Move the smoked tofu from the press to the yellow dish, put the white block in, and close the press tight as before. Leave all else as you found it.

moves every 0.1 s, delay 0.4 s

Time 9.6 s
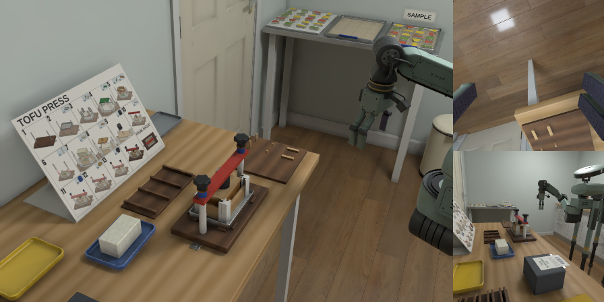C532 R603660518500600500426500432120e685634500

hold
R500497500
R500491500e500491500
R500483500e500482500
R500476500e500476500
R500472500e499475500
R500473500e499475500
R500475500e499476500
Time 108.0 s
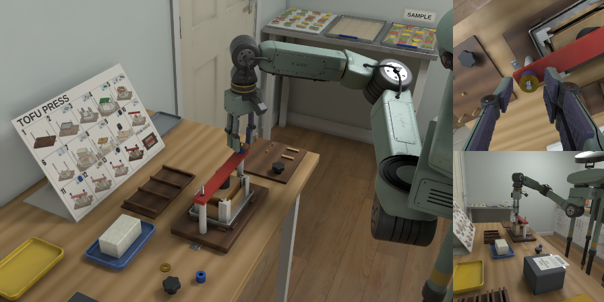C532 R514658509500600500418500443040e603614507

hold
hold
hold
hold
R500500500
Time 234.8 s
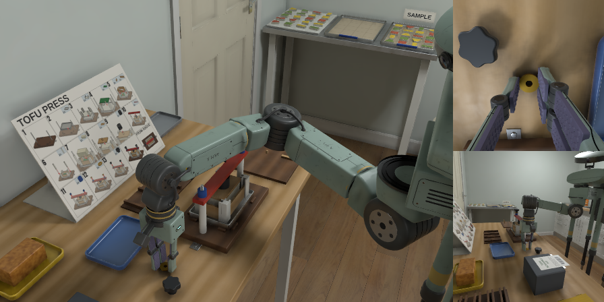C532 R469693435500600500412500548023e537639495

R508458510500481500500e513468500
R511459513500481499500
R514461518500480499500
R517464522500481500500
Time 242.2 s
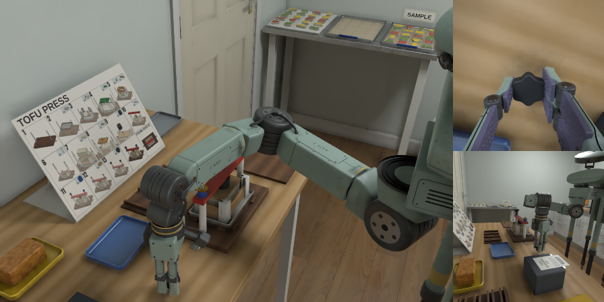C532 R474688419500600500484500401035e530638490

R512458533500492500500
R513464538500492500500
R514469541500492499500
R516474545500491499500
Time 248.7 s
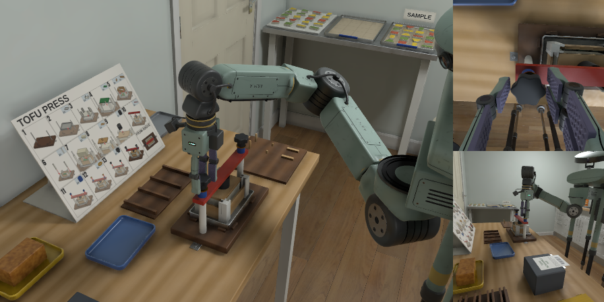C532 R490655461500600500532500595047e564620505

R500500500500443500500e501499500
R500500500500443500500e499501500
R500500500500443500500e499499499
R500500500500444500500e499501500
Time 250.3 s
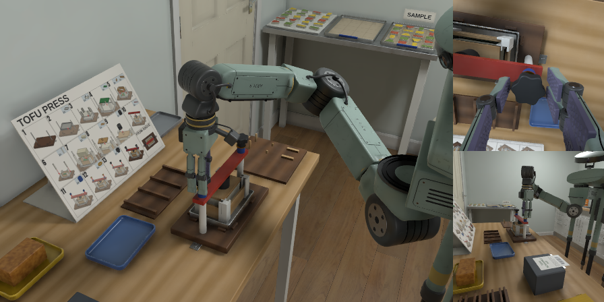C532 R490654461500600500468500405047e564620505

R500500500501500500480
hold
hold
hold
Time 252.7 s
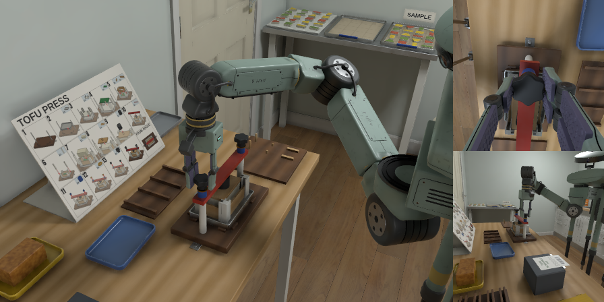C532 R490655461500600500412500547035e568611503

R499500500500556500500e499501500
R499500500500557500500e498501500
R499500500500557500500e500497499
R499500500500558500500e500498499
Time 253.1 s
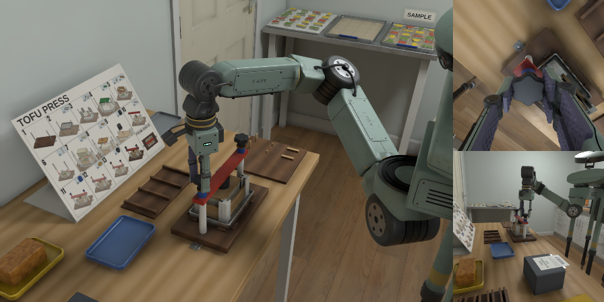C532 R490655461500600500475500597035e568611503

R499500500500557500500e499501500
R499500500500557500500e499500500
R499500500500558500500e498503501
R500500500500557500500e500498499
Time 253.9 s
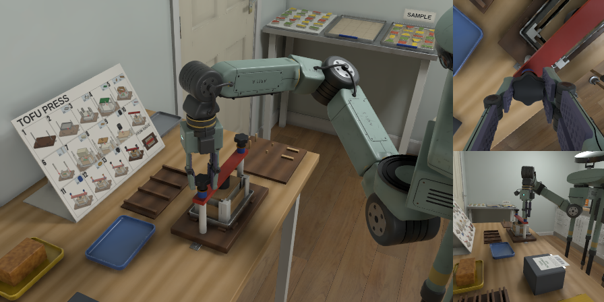C532 R490655461500600500598500520035e568611503

R500500500500514500500
hold
hold
hold
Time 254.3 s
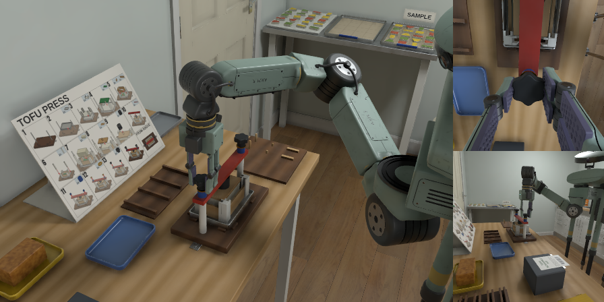C532 R490655461500600500589500455035e569609502

hold
R500500500500484500500
R500500500500467500500
R500500500500453500500e490522508
R500500500500447500500
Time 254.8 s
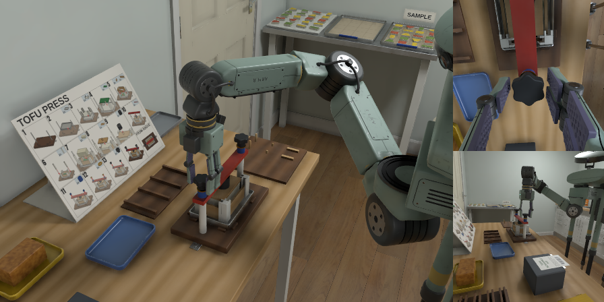C532 R490655461500600500585500448047e570608501

R500501500500445500500
R500500500500443500500
R500500500500442499500e495507501
R500500500501442500500e498502500
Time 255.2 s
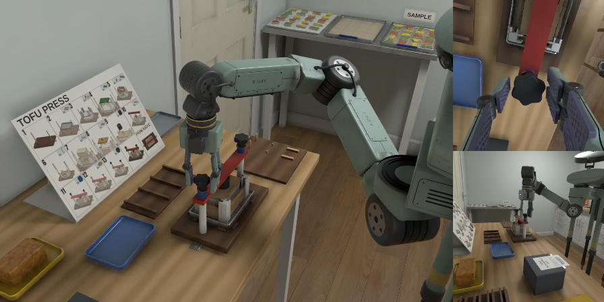C532 R490655461500600500599500485047e568613503

R500500500500444500500e501497499
R500500500500442500500e499502500
R500500501500442500500e501499500
R500500500500443500500e499501500
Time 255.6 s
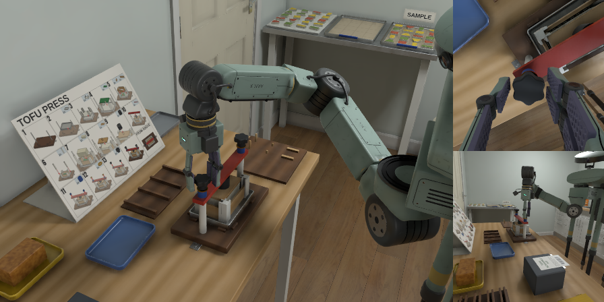C532 R490655461500600500579500561047e564620505

R500500500500443500500e500497499
R500500500500443500500e499502500
R500500500500443500500e500499500
R500500500500442500500e498502500
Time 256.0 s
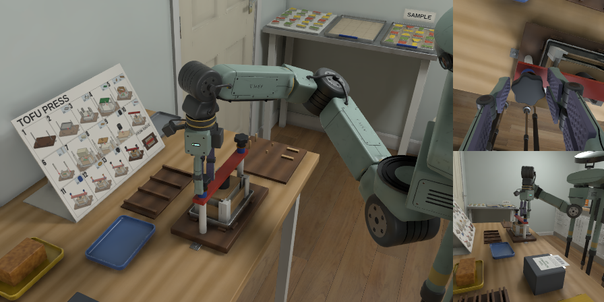C532 R490655461500600500511500599047e564620505

R500500500500442500500e501498500
R500501500500442500500e501502501
R500500500500443500500e502498500
R500500500500443500500e499502500
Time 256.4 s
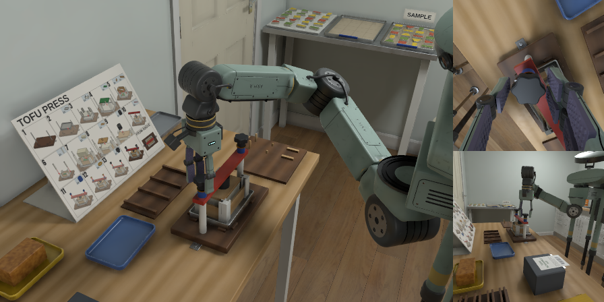C532 R490655461500600500444500583047e564620505

R500499500500443500500e500500500
R500500500500442500500e498502500
R500500500500444500500e500497499
R500500500500442500500e499501500
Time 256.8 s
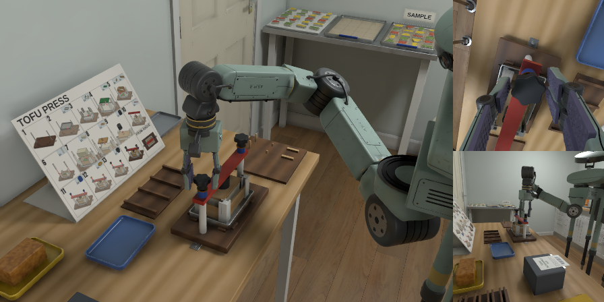C532 R490655461500600500400500505047e564620505

R500500500500442500500e501499500
R500500500500445500500
R500500500500458500500e497506501
R500500500500473500500e499501500
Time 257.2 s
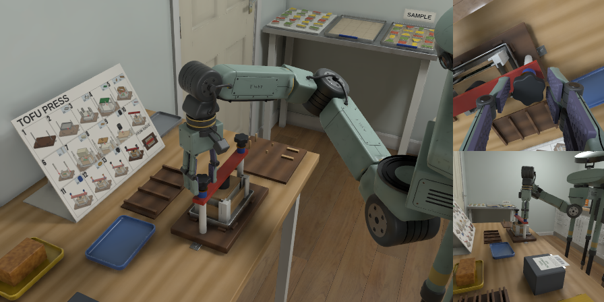C532 R490655461500600500427500431047e564620505

R500500500500486500500
hold
hold
R500500500500500500480
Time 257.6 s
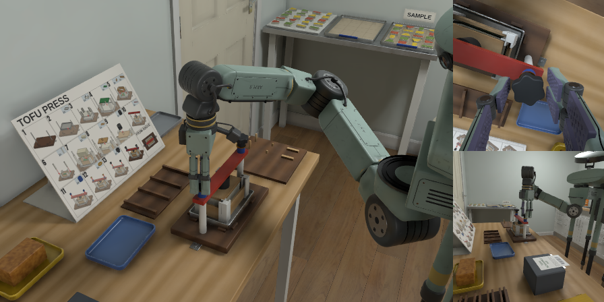C532 R490655461500600500492500400047e563622506

hold
hold
hold
hold
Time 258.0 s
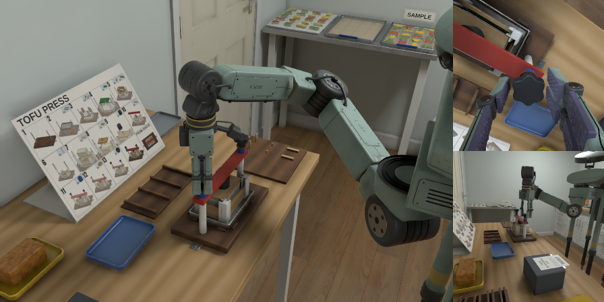C532 R490655461500600500505500400047e564621506

hold
hold
hold
R500500500500516500500
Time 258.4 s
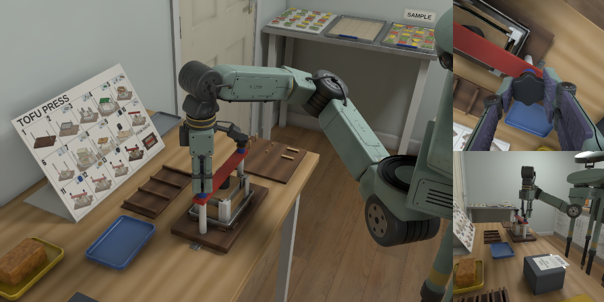C532 R490655461500600500505500400035e564621506

R500500500500533500500e507485497
R500500500500546500500
R500500500500553500500
R500500500500557500500
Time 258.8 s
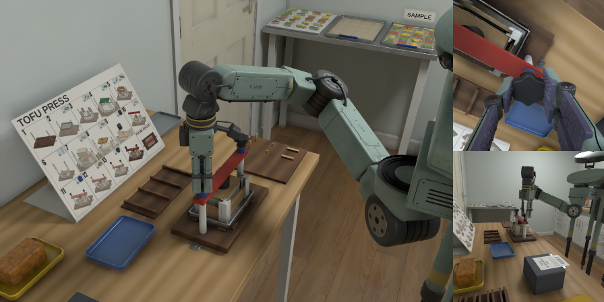C532 R490655461500600500504500400035e564621506

R500500500500557500500e504488495
R500500500500558500500e502494497
R500500500500558500500e499501500
R500500500500558500500e498503501
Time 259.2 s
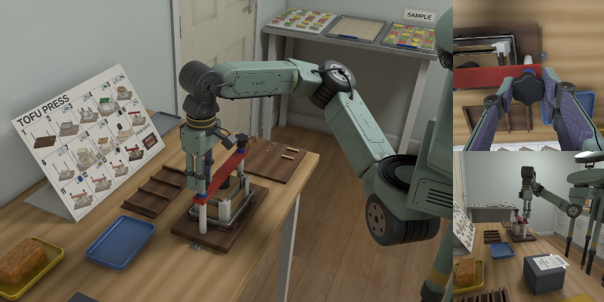C532 R490655461500600500441500419035e567615504

R500500500500557500500e499500500
R500500500500558500500e500498499
R500500500500557500500e501497499
R500500500500557500500e498502500
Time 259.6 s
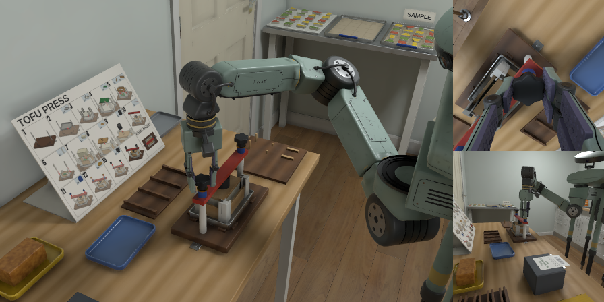C532 R490655461500600500401500487035e568611503

R500501500500558500500e500498499
R500501500500558500500e500500500
R500501500500557500500e500499500
R500501500500558500500e499502501
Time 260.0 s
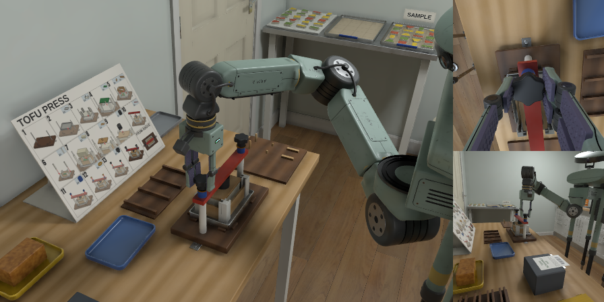C532 R490655461500600500422500563035e568611503

R500501500500557500500e499503501
R500501500500557500500e500501500
R500501500500557500500e501500500
R500501500500557500500e502497499
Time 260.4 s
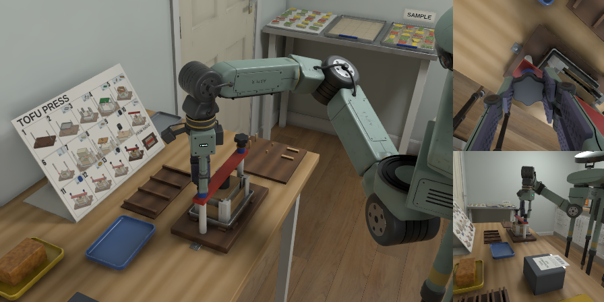C532 R490655461500600500494500600035e568611503

R500501500500558500500e500502501
R500501500500557500500e500501501
R500501500500557500500e500502501
R500501500500556500500e501498499
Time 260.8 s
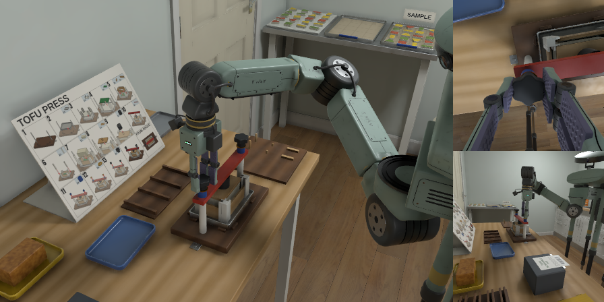C532 R490655461500600500568500573035e568611503

R500501500500554500500e500501500
R500501500500543500500
R500501500500527500512e502496499
R500501500500514500500
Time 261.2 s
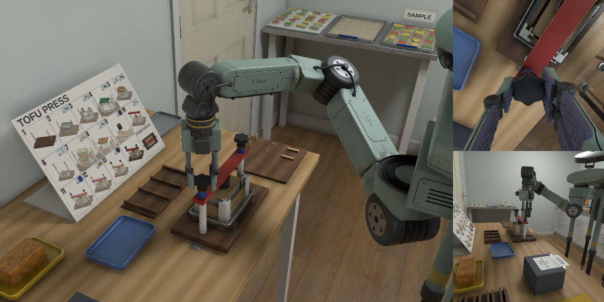C532 R490655461500600500600500501035e568611503

hold
hold
hold
hold
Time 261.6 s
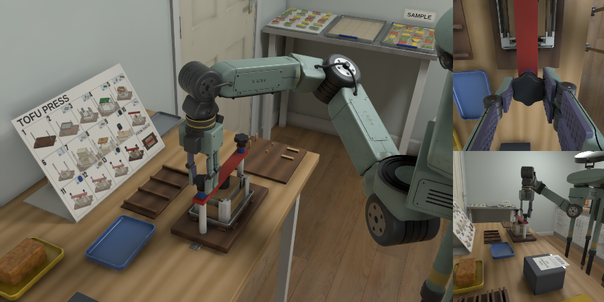C532 R490655461500600500587500450038e569610502

R500499500500484500500
R500499500500467500500
R499500500500454500500
R499501500500448500500e490523507
R500500500500445500500
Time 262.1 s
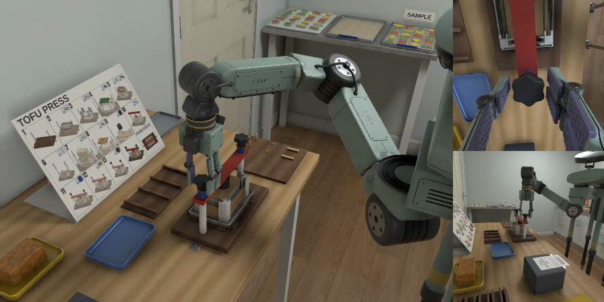C532 R490655461500600500586500448047e569610502

R500500500500444500500e496511503
R500500500500443500500e498505501
R500500500500443500500e502498500
R500500500500442500500e500502501
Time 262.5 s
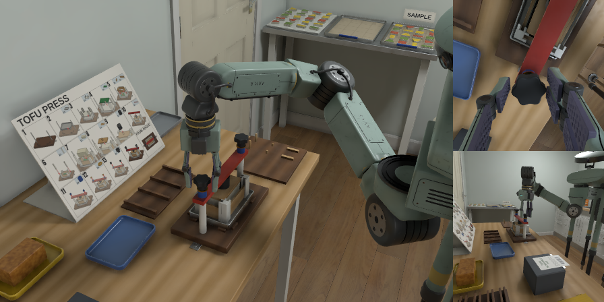C532 R490655461500600500600500505047e566616504

R500500500500442500500e502497500
R500501500500444500500
R500500500500444500500e502498500
R500500500500444500500e500501500
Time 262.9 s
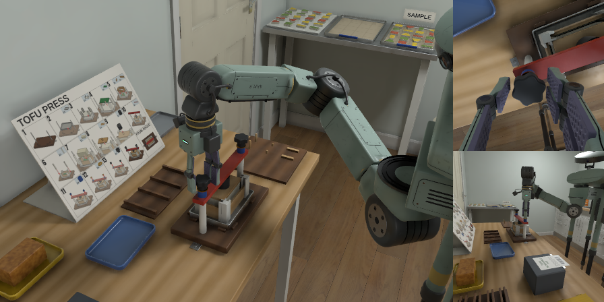C532 R490655461500600500566500575047e564620505

R500499500500442500500e502496499
R500500500500444500500e499503501
R500500500500442500500e502498500
R500501500500443500500e499501500
